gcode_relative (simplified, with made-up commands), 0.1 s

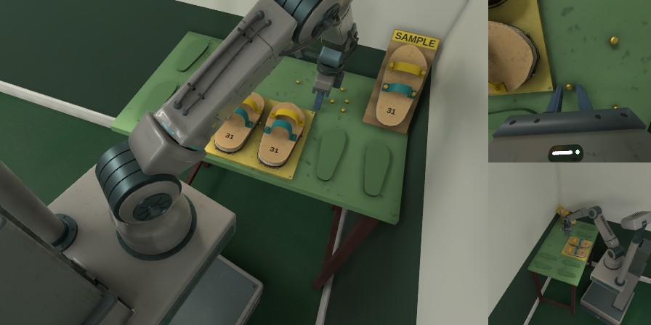R 632 -111 21, 0 0 -100, 98 22 0, 26. Base. Camera -94 -294 700, 50 29 -82, 55 -84 3

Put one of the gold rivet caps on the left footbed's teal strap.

G91 G1 X0.2 Y0.2 Z-0.5
